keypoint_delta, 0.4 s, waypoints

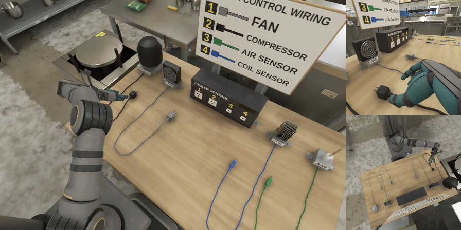R -251 634 542, 36 69 63, 87 0 -50, 26, tips 13 12 105, 13 66 105, 5 36 62. Base. Camera 706, -2 83 56, 100 3 0

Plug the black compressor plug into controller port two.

R525540533496499503504499498t500500500i500500500m500500501
